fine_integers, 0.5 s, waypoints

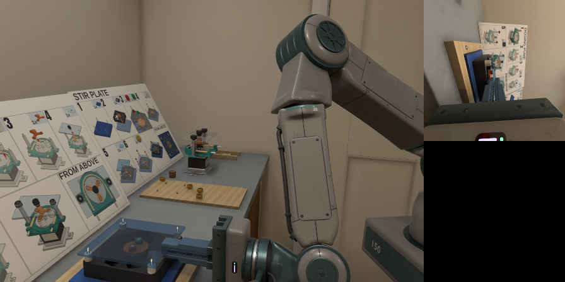R 620 97 59, 93 -36 -2, 1 -1 100, 3. Base. Camera 609 585 341, -10 -97 -22, -100 10 2
62001,9658,5858,13747,9425,9275,301,0,0,0

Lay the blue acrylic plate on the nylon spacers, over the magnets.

60720,10053,6033,13803,9488,9226,1801,-2,0,3
